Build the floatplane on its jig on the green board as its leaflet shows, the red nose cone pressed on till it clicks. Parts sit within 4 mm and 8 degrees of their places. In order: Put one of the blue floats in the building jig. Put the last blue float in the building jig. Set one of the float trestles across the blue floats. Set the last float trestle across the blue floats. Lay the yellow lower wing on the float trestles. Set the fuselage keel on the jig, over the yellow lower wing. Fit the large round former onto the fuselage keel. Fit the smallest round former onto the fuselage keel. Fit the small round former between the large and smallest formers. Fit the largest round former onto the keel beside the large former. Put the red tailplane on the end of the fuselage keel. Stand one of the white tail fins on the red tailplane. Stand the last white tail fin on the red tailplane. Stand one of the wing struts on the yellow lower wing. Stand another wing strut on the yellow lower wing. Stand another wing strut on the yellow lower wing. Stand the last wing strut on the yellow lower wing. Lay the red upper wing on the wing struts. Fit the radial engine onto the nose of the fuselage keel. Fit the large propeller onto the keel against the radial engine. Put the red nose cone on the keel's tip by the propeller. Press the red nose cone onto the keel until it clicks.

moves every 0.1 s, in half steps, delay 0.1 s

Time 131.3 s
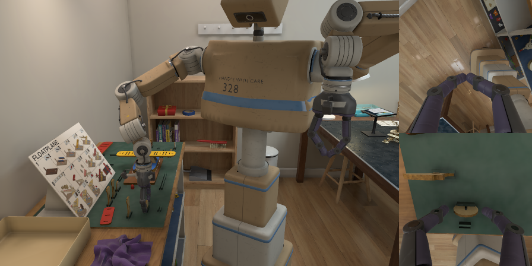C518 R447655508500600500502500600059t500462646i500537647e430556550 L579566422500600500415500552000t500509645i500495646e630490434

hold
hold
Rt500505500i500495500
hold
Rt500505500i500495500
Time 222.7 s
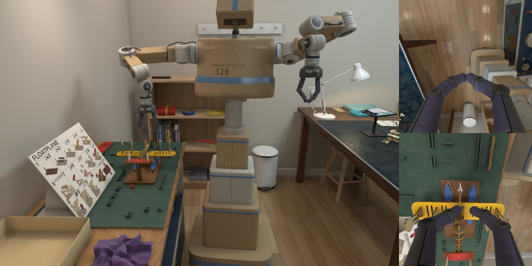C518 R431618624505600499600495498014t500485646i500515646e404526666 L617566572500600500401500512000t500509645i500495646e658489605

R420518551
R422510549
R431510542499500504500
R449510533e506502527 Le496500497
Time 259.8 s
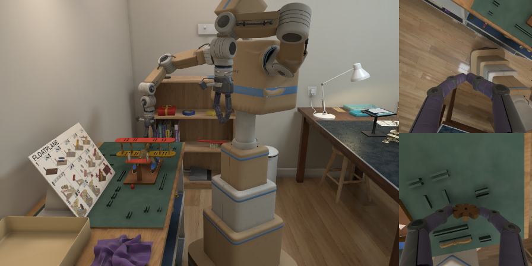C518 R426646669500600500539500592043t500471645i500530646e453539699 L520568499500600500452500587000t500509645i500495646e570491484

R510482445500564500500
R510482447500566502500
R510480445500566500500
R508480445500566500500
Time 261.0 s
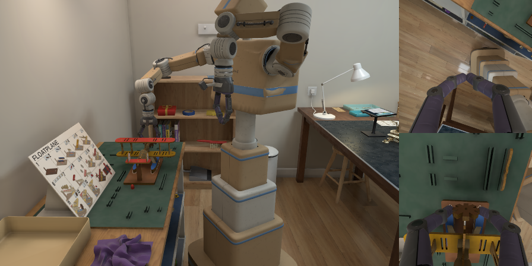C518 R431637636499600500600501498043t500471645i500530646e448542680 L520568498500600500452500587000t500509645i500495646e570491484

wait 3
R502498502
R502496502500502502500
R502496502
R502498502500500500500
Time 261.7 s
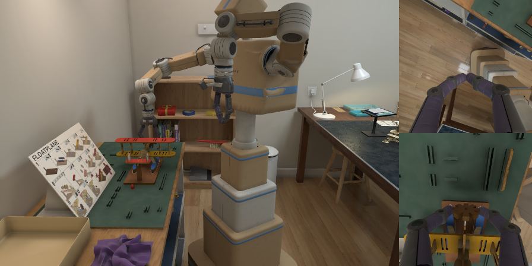C518 R431637636499600500600501498043t500471645i500530646e448542681 L520568498500600500452500587000t500509645i500495646e570491484

R502498500
R503498492
R502498486500500502500
R501498490
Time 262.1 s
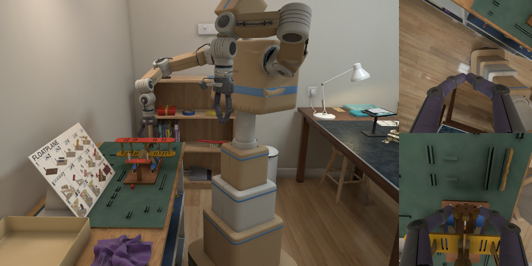C518 R431637636499600500600501498043t500471645i500530646e448542680 L520568499500600500452500587000t500509645i500495646e570491484

hold
hold
R503498496500502502500
R501498490502502502500
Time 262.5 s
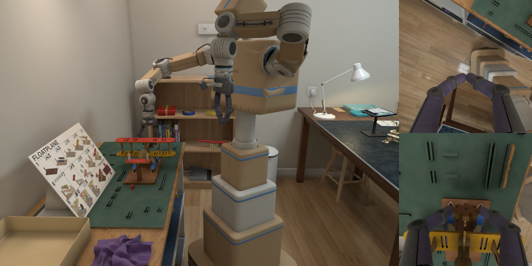C518 R431637634498600500600502498043t500471645i500530646e448543679 L520568498500600500452500587000t500509645i500495646e570491484

R502496486
R502496486
R502496486
R502498488
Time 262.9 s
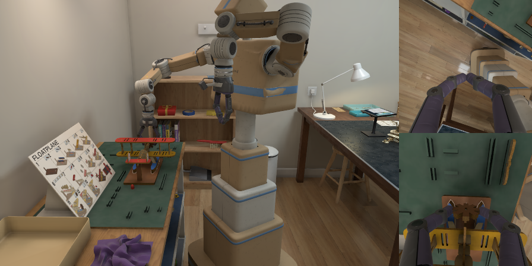C518 R431637631497600501600503497043t500471646i500530646e448543676 L520568498500600500452500587000t500509645i500495646e570491484

R501498492
hold
hold
hold
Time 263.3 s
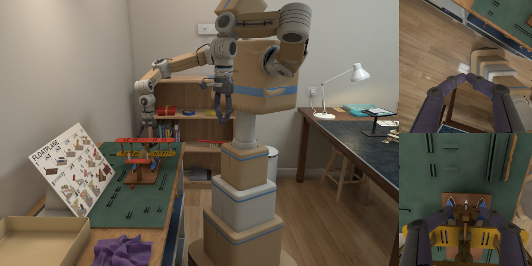C518 R431637629497600501600503497043t500471645i500530646e448543674 L520568498500600500452500587000t500509645i500495646e570491484

R503496496
R501496492
R502496488
R501496490
R503498494
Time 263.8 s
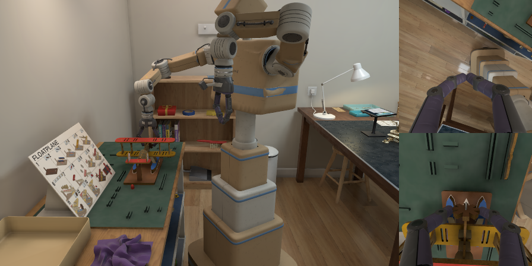C518 R431637628497600500600503497043t500471646i500530646e448543673 L520568498500600500452500587000t500509645i500495646e570491484

hold
hold
R502496502t500510498i500485497
Rt500503499i500495499
Rt500499500i500501500
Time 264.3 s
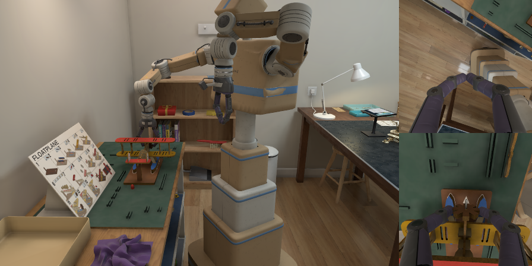C518 R431637627497600500600503497043t500471646i500530646e448543672 L520568498500600500452500587000t500509645i500495646e570491484

Rt500497500i500503500
Rt500495500i500505500
Rt500482500i500517500
Rt500473500i500527500
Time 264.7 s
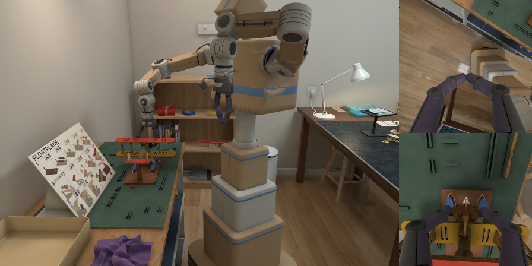C518 R431637627497600500600503497052t500466646i500534646e448543672 L520568498500600500452500587000t500509645i500495646e570491484

Rt500477500i500526500
Rt500484500
hold
hold
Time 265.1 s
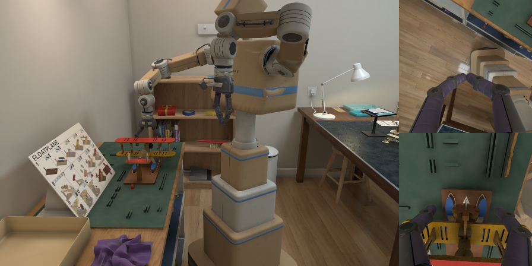C518 R431637627497600501600503497107t500438646i500562647e448543672 L520568498500600500452500587000t500509645i500495646e570491484

hold
hold
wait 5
R502496500
R502488500
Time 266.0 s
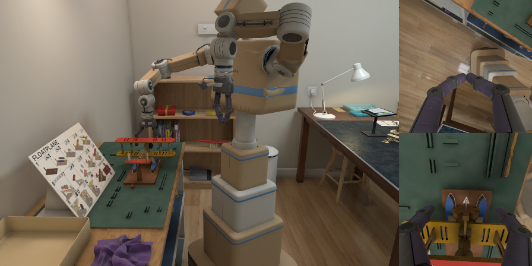C518 R431637627497600501600503497110t500436646i500563647e448543672 L520568498500600500452500587000t500509645i500495646e570491484

R502480502
R504474503
R504470503500498500500
R506476513499490496500e495474509
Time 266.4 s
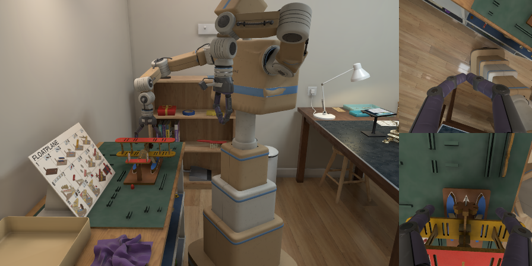C518 R431633627497600500600503497111t500436646i500563647e447542673 L520568498500600500452500587000t500509645i500495646e570491484

R510486526500478490500e496474514
R515490545498460484500e497480522
R520492556497448479500
R521498560493444477500
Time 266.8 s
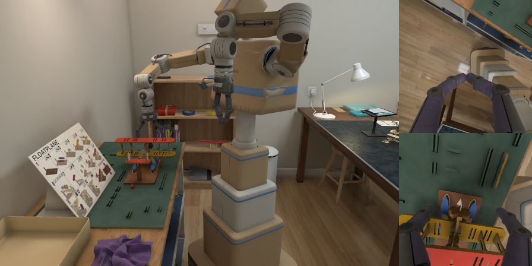C518 R433630634506600500598494520111t500436646i500563647e446537677 L520568498500600500452500587000t500509645i500495646e570491484

R522502556492442474500
R521508552487442476500
R521512546485442476500
R525522538484442475500
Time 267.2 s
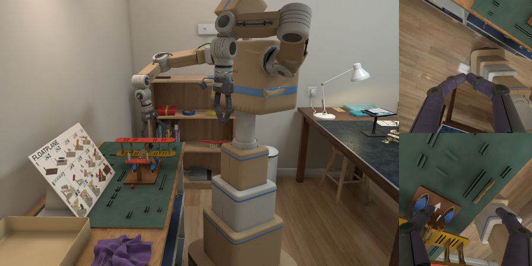C518 R438632645524597499578481560111t500436646i500563647e447535683 L520568499500600500452500587000t500509645i500495646e570491484

R524530530481442477500
R523538524477442478500
R524544516475446478500
R528550512473446478500
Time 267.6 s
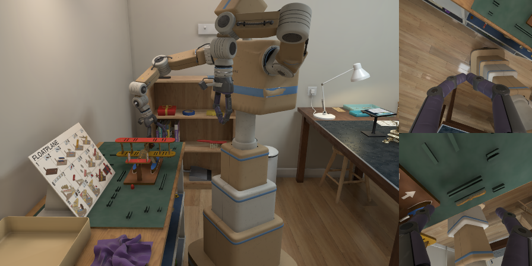C518 R443639652542591499542482589111t500436646i500563647e447539680 L520568499500600500452500587000t500509645i500495646e570491484

R531550509471448477500
R531546507474458482500
R526538504478468487500
R518520503487482494500
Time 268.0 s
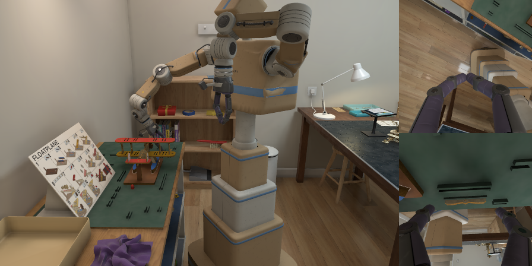C518 R449650653556583499507497600111t500436646i500563647e450550666 L520568498500600500452500587000t500509645i500495646e570491484

R508504501
hold
hold
hold
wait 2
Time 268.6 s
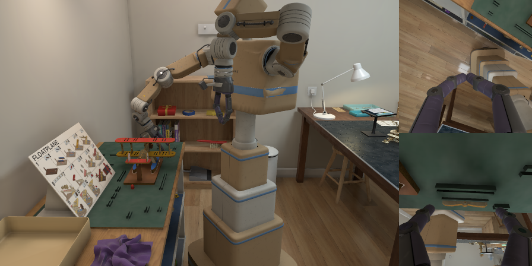C518 R450652653558582499502500600111t500436646i500563647e452554663 L520568498500600500452500587000t500509645i500495646e570491484

R506496501
hold
hold
hold
R512508502
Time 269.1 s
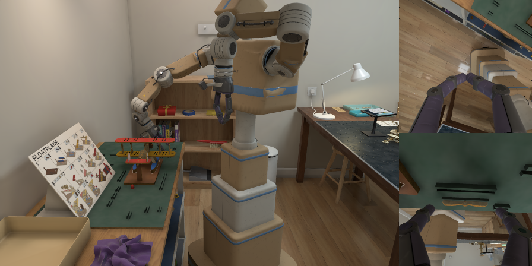C518 R450652653558582499502500600111t500436646i500563647e451553663 L520568499500600500452500587000t500509645i500495646e570491484

R522522501
R526528502
R522524501
R516514500
